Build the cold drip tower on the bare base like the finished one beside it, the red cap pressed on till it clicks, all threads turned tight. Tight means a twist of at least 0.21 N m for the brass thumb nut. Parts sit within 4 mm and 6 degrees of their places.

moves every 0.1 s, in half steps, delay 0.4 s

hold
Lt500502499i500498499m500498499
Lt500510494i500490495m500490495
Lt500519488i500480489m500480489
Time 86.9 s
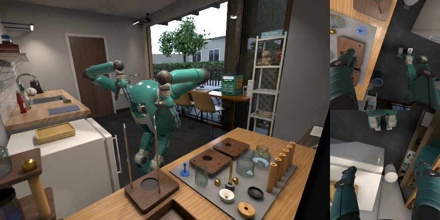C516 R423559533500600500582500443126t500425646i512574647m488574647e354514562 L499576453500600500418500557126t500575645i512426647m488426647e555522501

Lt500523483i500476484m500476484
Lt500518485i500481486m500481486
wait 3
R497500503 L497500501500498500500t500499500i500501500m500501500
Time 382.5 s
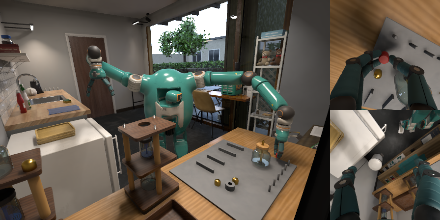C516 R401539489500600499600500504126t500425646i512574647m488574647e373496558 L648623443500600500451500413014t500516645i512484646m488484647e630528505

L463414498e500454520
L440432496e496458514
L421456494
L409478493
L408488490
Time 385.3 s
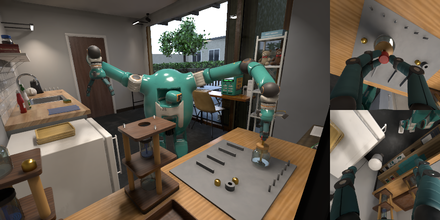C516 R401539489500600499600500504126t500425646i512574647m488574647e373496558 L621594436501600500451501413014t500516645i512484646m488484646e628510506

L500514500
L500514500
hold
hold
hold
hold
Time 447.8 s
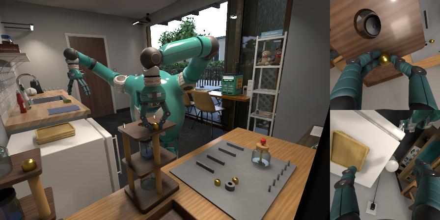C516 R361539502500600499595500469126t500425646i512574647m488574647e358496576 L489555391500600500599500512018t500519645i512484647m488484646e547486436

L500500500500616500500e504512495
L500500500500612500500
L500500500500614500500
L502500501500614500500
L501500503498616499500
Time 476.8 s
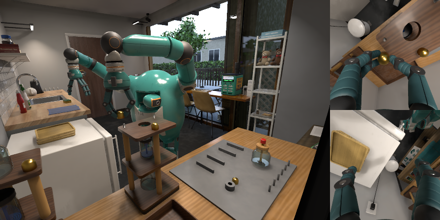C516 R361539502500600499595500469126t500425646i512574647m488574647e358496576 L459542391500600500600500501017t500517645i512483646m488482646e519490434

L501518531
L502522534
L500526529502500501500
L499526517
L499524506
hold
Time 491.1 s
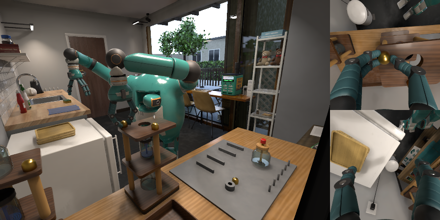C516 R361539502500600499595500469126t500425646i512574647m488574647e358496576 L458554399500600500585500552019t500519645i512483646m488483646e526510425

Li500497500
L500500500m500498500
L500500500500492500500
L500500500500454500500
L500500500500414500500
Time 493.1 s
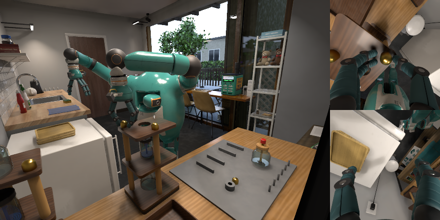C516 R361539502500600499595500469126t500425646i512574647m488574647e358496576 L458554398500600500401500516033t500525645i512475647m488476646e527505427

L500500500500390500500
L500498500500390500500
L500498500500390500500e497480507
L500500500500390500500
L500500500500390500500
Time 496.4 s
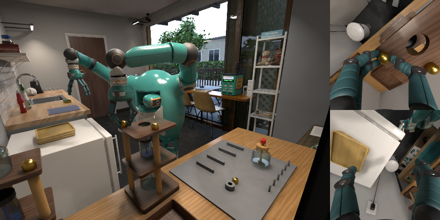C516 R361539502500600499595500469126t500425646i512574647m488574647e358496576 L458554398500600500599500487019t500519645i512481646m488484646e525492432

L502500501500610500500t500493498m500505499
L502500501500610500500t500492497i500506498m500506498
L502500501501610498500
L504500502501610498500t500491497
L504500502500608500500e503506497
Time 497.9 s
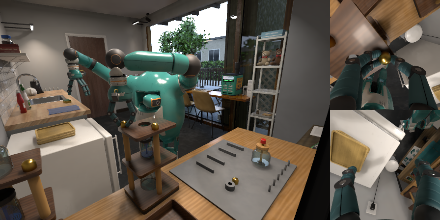C516 R361539502500600499595500469126t500425646i512574647m488574647e358496576 L458554398500600500401500512018t500519645i512484646m488485646e526504427

L503500497500610500500e500504500
L503500497498610499500
L503500497498608499500
L503500497500608500500
L503500497500610500500
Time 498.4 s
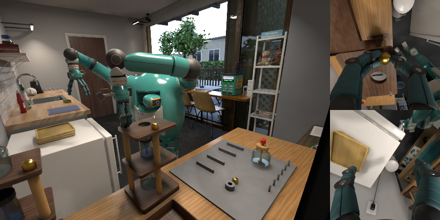C516 R361539502500600499595500469126t500425646i512574647m488574647e358496576 L458554399500600501460499592018t500519645i512484646m488485646e526508426

L503500497500612500500
L503500499498602499500
L503500499498564499500
hold
L501500498t500492497i500505499m500504499
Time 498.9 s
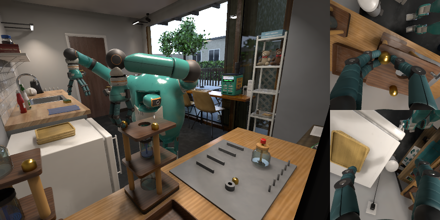C516 R361539502500600499595500469126t500425646i512574647m488574647e358496576 L458554399500600500559500581017t500519645i512483646m488485646e526509425

Lt500491496i500506498m500505498
Lt500493497i500504499m500504499
Lt500498499i500502499m500502499
Lt500501500i500499500m500499500
Lt500502500i500498500m500498500
Lt500503500i500497500m500497500
Lt500504500i500496500m500496500
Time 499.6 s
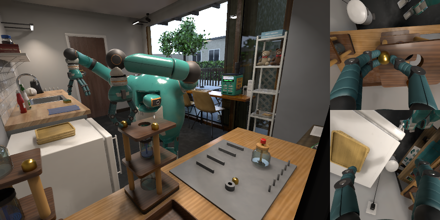C516 R361539502500600499595500469126t500425646i512574647m488574647e358496576 L458554398500600500585500553019t500519645i512482646m488484646e526511425

Lt500505500i500495500m500495500
Lm500495500
Li500498500
Lm500498501
L500500500500494500500
L500500500500454500500
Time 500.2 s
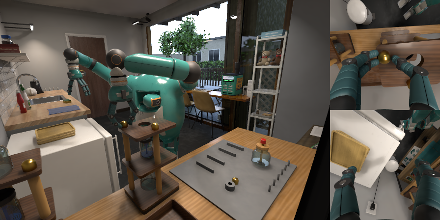C516 R361539502500600499595500469126t500425646i512574647m488574647e358496576 L458554398500600500585500553029t500524645i512477647m488479646e526511425

L500500500500412500500
L500500500502394501500
L500500500502392501500e501486503
L500500500500390500500
L500498500498390499500
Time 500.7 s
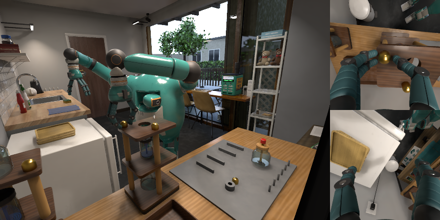C516 R361539502500600499595500469126t500425646i512574647m488574647e358496576 L458554398501600500570500572032t500525645i512475647m488476647e526510425

L500500500500390500500
L500500500500390500500
L500500500500390500500
L499500502500390500500
L499500502500392500500
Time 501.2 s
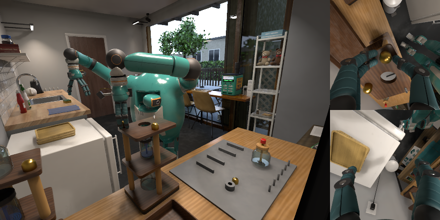C516 R361539502500600499595500469126t500425646i512574647m488574647e358496576 L458554398501600500474500597032t500525645i512475647m488476647e526507426

L500500500500392500500
L500500500500388500500e500484504
L500500500500390500500
L500498500500390500500
L500498500500390500500
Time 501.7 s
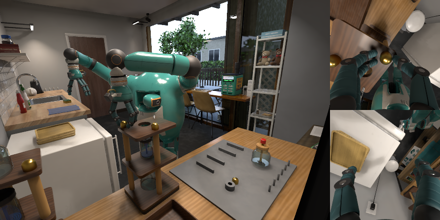C516 R361539502500600499595500469126t500425646i512574647m488574647e358496576 L458554398500600500404500526032t500525645i512475647m488476647e526505426

L501500498500392500500
L500500500500390500500
L500500500500390500500
L500500500500390500500e498482508
L500500500500390500500
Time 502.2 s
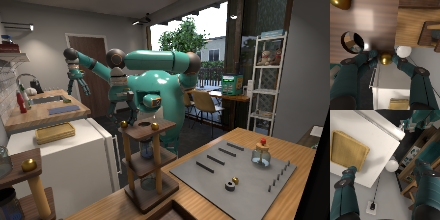C516 R361539502500600499595500469126t500425646i512574647m488574647e358496576 L458554398500600500429500430032t500525645i512475647m488476647e526502428

L500500500500390500500
L500502500502392501500
L500500500500390500500
L500498500500392500500
L500500500500390500500
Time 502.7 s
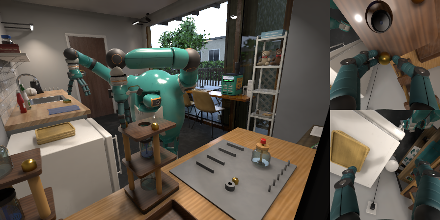C516 R361539502500600499595500469126t500425646i512574647m488574647e358496576 L458554398500600500525500403032t500525645i512475647m488476647e526498429

L500500500500390500500
L498500499500398500500e493478510
L500500500500436500500
hold
hold
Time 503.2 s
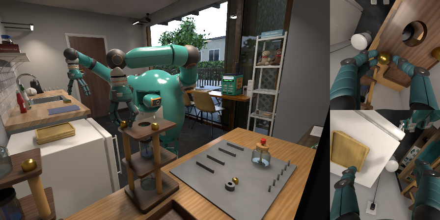C516 R361539502500600499595500469126t500425646i512574647m488574647e358496576 L458554398500600500596500473032t500525645i512475647m488476647e525495431

hold
hold
hold
Lt500493501i500508500m500506500
Lt500490501i500510500
Lt500495500i500505500m500506500
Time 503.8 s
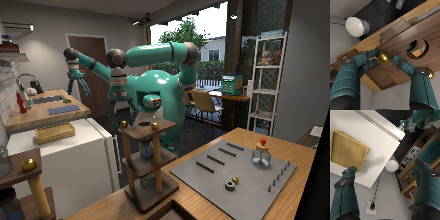C516 R361539502500600499595500469126t500425646i512574647m488574647e358496576 L458554398500600500599500511032t500525645i512475647m488476647e525491432

Lt500498500i500502500m500506500
Lt500496498i500503499m500502499
Lt500492497i500506498m500504498
Lt500489496i500508497m500505497
Lt500491497i500506498m500504498
L500500500500524500500i500506498m500504499
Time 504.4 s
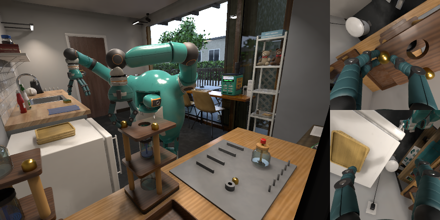C516 R361539502500600499595500469126t500425646i512574647m488574647e358496576 L458554398500600500599500511021t500519646i512481647m488482647e525491432

L500500500500568500500t500492498
L499500502500600500500i500507498
L499500502500610500500
L499500502500610500500
L499500502500610500500t500491496i500508497m500505498
L501500503500610500500t500490496i500509497m500506498
L501500503500608500500t500489496
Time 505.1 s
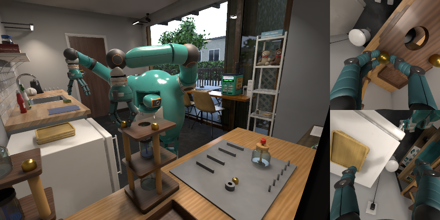C516 R361539502500600499595500469126t500425646i512574647m488574647e358496576 L458554398500600500595500468019t500518646i512481647m488482646e525494431

L501500503501610498500
L503500503501610498500
L504500502500610500500
L504500502500610500500e503508497
L504500502500610500500
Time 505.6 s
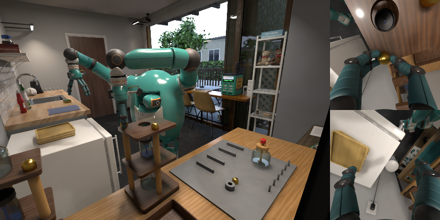C516 R361539502500600499595500469126t500425646i512574647m488574647e358496576 L458554398500600500519500402019t500518646i512482646m488483646e526498429

L503500503500608500500i500505499
L504500502500610500500
L504500502500610500500
L505500503498610499500
L505502503498610499500
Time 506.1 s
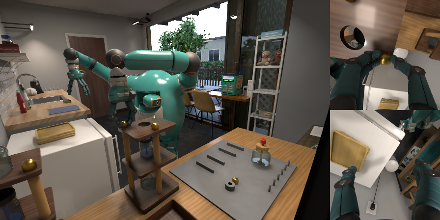C516 R361539502500600499595500469126t500425646i512574647m488574647e358496576 L458554398500600500425500434018t500519646i512484646m488483646e526502427

L506502501501608498500
L506500501501610498500
L506500501500610500500e503504499
L505502498500608500500
L505502498500610500500
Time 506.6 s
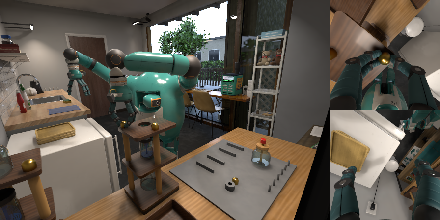C516 R361539502500600499595500469126t500425646i512574647m488574647e358496576 L458554398500600500405500532018t500519646i512484646m488483646e527506426

L505500498498610499500
L505502498498608499500
L505502498500610500500
L503500497500610500500
L503500497498610499500
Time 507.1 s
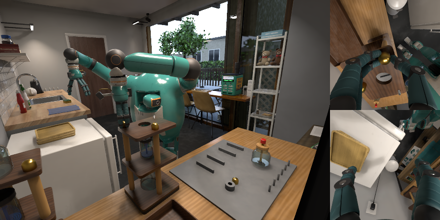C516 R361539502500600499595500469126t500425646i512574647m488574647e358496576 L458554399500600501480499598018t500519646i512484646m488484646e526508426

L502502496498584499500i500507498
L502502496501540498500
hold
hold
Lt500492497i500505498m500503499
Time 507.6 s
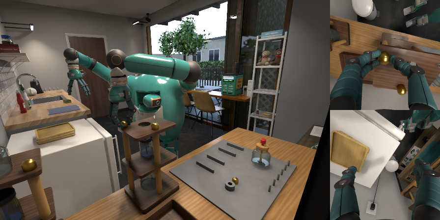C516 R361539502500600499595500469126t500425646i512574647m488574647e358496576 L458554399500600500575500567017t500518646i512483647m488483646e526511425

Lt500497499i500502500m500501500
Lt500501500i500499500m500499500
Lt500502500i500498500m500498500
Lt500503500i500497500m500497500
Lt500504500i500496500m500495500
Lt500506500i500494500m500495500
hold
Li500498500
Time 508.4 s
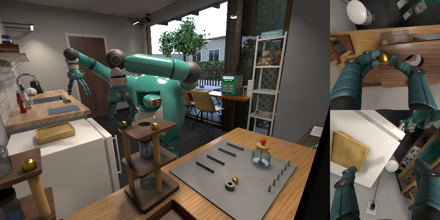C516 R361539502500600499595500469126t500425646i512574647m488574647e358496576 L458554399500600501585499552021t500519646i512481647m488482646e526511425

Lt500501500
L500500500500492500500
L500500500500452500500
L500498500500408500500
L500498500500388500500e503486503
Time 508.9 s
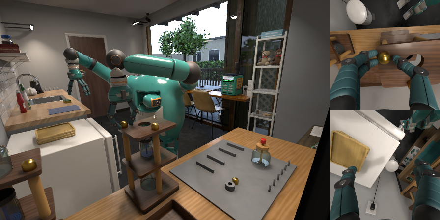C516 R361539502500600499595500469126t500425646i512574647m488574647e358496576 L458554398501600501585499553033t500526646i512475647m488476646e526511425

L500500500500384500500
L500500500500384500500
L500500500500386500500
L500500500500384500500
L500500500500384500500
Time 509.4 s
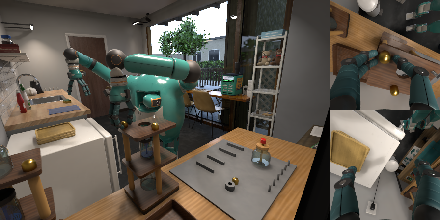C516 R361539502500600499595500469126t500425646i512574647m488574647e358496576 L458554398501600501542499591033t500526646i512475647m488476646e526509425

L500500500500384500500
L499500502500384500500
L499500502500384500500e499482506
L500500500501384498500
L500498500500384500500
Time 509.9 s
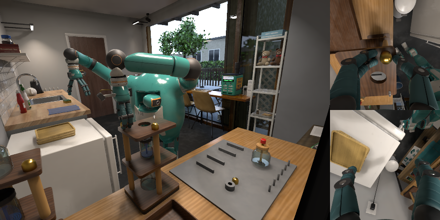C516 R361539502500600499595500469126t500425646i512574647m488574647e358496576 L458554398500600500438500579033t500526646i512475647m488476646e527507426

L500502500500384500500
L501500498500384500500
L500500500500384500500
L500500500500384500500
L500500500500384500500
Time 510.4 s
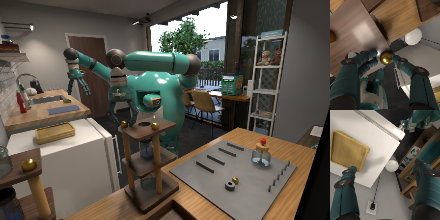C516 R361539502500600499595500469126t500425646i512574647m488574647e358496576 L458554398500600500402500481033t500526646i512475647m488476646e526504427

L500500500500384500500e497480505
L500500500500384500500
L500500500500384500500
L500496500500386500500
L500500500500386500500
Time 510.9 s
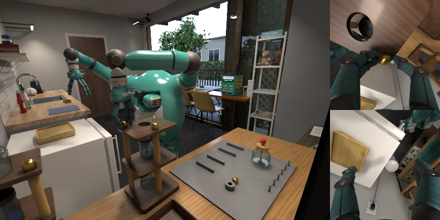C516 R361539502500600499595500469126t500425646i512574647m488574647e358496576 L458554398500600500473500404033t500526646i512475647m488476646e526501428

L500500500502384501500
L500500500500384500500
L500500500500392500500
L499500502500434500500
L500500500500476500500
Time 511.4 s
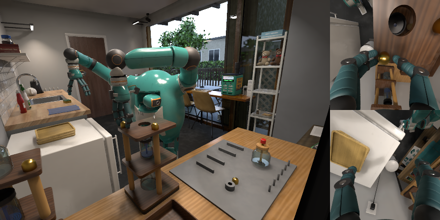C516 R361539502500600499595500469126t500425646i512574647m488574647e358496576 L458554398500600500574500432033t500526646i512476647m488476646e526496430

hold
hold
Lt500495500i500505500m500503501
Lt500494500i500506500m500504501
Lt500494499m500505500
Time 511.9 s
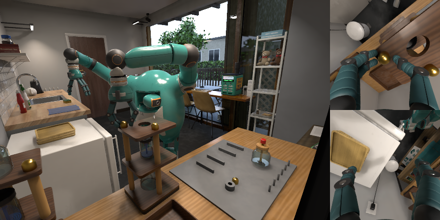C516 R361539502500600499595500469126t500425646i512574647m488574647e358496576 L458554398500600500600500500033t500526646i512476647m488476646e525493431

Lt500494500i500506500m500506500
Lt500494500i500506500m500506500
Lt500500499i500501500m500506500
Lt500495498i500505498m500504498
Lt500486494i500512495m500510496
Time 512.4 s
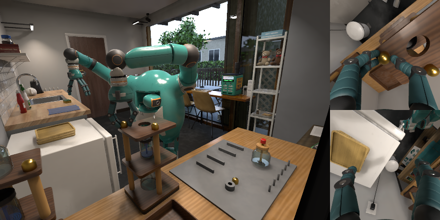C516 R361539502500600499595500469126t500425646i512574647m488574647e358496576 L458554398500600500600500500023t500520646i512480647m488480647e525493431

Lt500481492i500515494m500512494
Lt500482493i500514495m500512495
L500498500500508500500
L500498500500546500500
L500498500500586500500e501506498
L500498500500606500500
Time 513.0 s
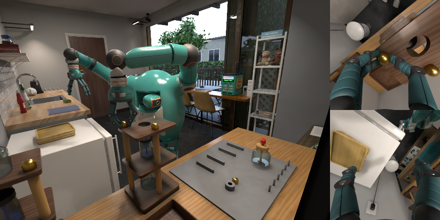C516 R361539502500600499595500469126t500425646i512574647m488574647e358496576 L458554398500600500600500499018t500518645i512482647m488484647e525493431

L499500502500610500500
L501500503500608500500i500515494m500512495
L501498503500608500500t500480491i500517493m500514494
L501498503500608500500t500478490i500519493m500516494
L504498502500610500500t500477489i500519492
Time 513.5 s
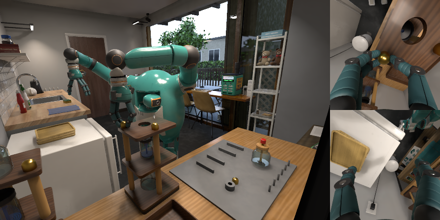C516 R361539502500600499595500469126t500425646i512574647m488574647e358496576 L458554398500600500585500447018t500518645i512482647m488484646e525495430

L504498502500610500500
L504498502500610500500
L504498502500610500500
L505498503498610499500
L506498501498608499500
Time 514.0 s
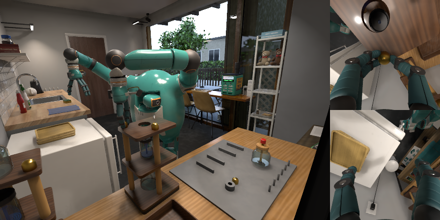C516 R361539502500600499595500469126t500425646i512574647m488574647e358496576 L458555398500600500498500400017t500518645i512483647m488484646e526500428

L506498501500608500500e502506496
L506498501500610500500
L505498498500608500500
L505498498500610500500
L505498498498610499500
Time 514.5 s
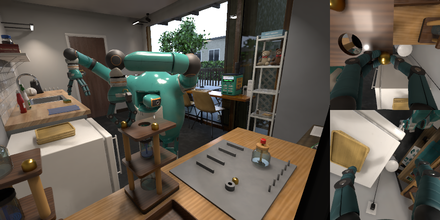C516 R361539502500600499595500469126t500425646i512574647m488574647e358496576 L458555398500600500413500451017t500518645i512483646m488485646e526504427

L505498498498608499500
L505500498500600500500
L503500497500564500500
L503498497498522499500
hold
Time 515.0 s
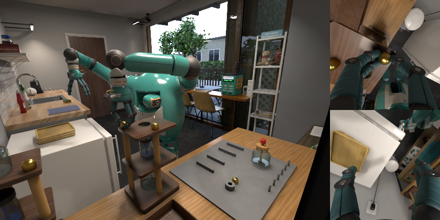C516 R361539502500600499595500469126t500425646i512574647m488574647e358496576 L458555399500600500414500551016t500518645i512483646m488486646e526506426

hold
L502498496500516500500
L502498496500530500500
L502498496500522500500
hold
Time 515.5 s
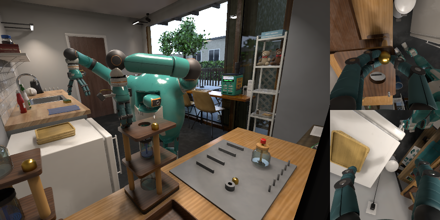C516 R361539502500600499595500469126t500425646i512574647m488574647e358496576 L458555399500600500447500585015t500518645i512483646m488487646e527508426

hold
L502498496500518500500
L502498496500532500500i500518493m500511495
L502498496498522499500
hold
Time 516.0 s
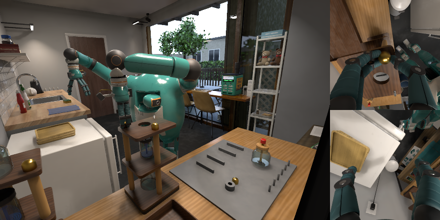C516 R361539502500600499595500469126t500425646i512574647m488574647e358496576 L458555399500600501460499592015t500518645i512483646m488487646e526508426

hold
L502498496500526500500
L502498496500544500500
L500498496500532500500
hold
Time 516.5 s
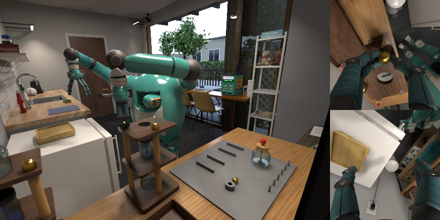C516 R361539502500600499595500469126t500425646i512574647m488574647e358496576 L458555399501600500474500596015t500518645i512483646m488487646e526509425

hold
Lt500482492i500515495m500508497
Lt500494498i500505499m500503499
Lt500501500i500499500m500499500
Lt500502500i500498500m500498500
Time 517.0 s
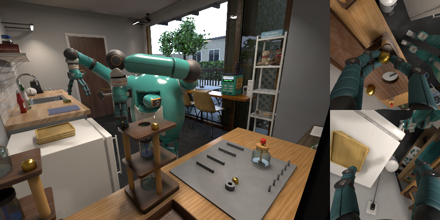C516 R361539502500600499595500469126t500425646i512574647m488574647e358496576 L458555399501600501494499600015t500518645i512483646m488488646e526509425

L499500497t500502500i500497500m500496500
Lt500503500i500496500m500495500
Lt500509499i500491499m500486500
Lt500509499
Lt500505500i500494500m500491501
Lt500501500
L500496500t500499500
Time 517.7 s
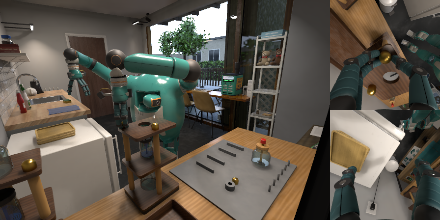C516 R361539502500600499595500469126t500425646i512574647m488574647e358496576 L458554398501600501495499600024t500523646i512480647m488484646e526509425

L500476500500498500500
L499458502500490500500
L499462502500456500500e496472509
L500476500500422500500e498474508
L501484498500404500500
